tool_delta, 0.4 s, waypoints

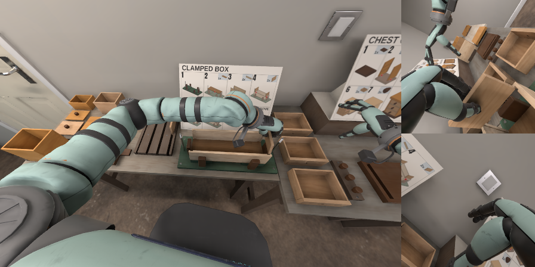R 443 333 279, 4 82 58, 6 -58 82, 81, tips 13 -10 103, 18 89 104, 3 90 105. L 225 383 265, 30 93 21, -95 29 10, 4, tips 13 -32 105, 18 -49 105, 3 -49 105. Base. Head 12 48. Camera 550, -2 81 58, 100 3 0

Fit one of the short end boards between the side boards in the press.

R500500500500500500500t500500500i500500500m500500500 L501501503500500500496t501487495i499508497m500505498 B500500500
